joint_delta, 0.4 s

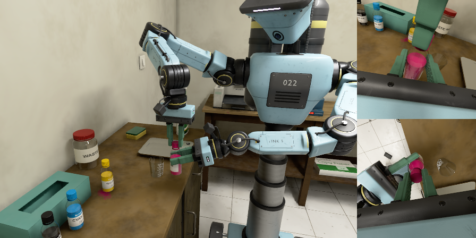R joints -34 122 25 114 110 -69 39, 383 -360 173, -1 0 -100, -5 -100 0, 22. L joints 64 -16 -93 68 28 -13 38, 383 -365 117, 21 -94 -27, -98 -22 0, 36. Torso joints 328. Camera 1060 -183 500, -91 -23 -33, -24 97 0

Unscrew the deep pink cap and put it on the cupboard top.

R474472548501479468001478 L498500501499497503498490
